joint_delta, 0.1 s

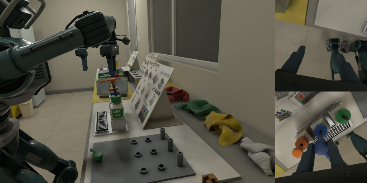R joints 109 23 -89 95 -72 97 -75, 434 -56 265, 1 -1 -100, -54 -84 0, 27. L joints 104 70 -79 124 -73 107 -134, 344 287 252, 1 0 -100, -18 -98 0, 65. Torso joints 319. Base. Camera 241 -903 392, 33 91 -26, 93 -36 -5

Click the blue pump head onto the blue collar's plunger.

R495495500498495498482490 L500500500500500500500500
